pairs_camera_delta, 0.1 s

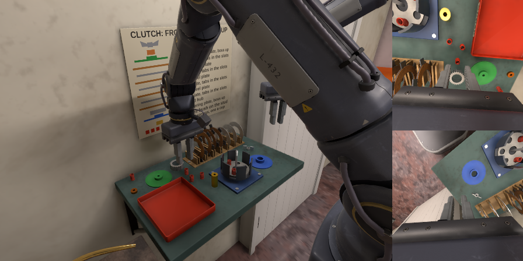R 258 -34 684, 4 90 43, -99 10 -11, 15. L -34 81 639, 4 90 43, -78 29 -55, 28. Base. Camera 408, -4 -90 -43

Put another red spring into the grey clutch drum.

R: position x=-1 y=+0 z=+0 rotation rx=+0.1 ry=+0.1 rz=+0.0 | L: position x=+0 y=+3 z=+1 rotation rx=+0.0 ry=+0.0 rz=+0.0 | base forward=+0 left=+0 turn_left=+0.0
